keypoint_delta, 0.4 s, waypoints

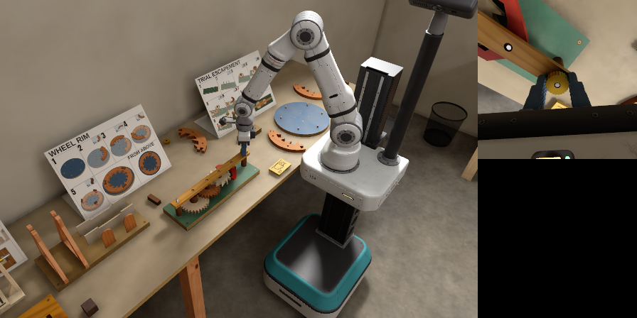R 22 1029 1186, 0 100 0, 4 0 100, 30. Base. Camera 1113, 0 67 74, 100 0 0

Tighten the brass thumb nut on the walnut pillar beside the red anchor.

R500500501527500489472500510 B500500500
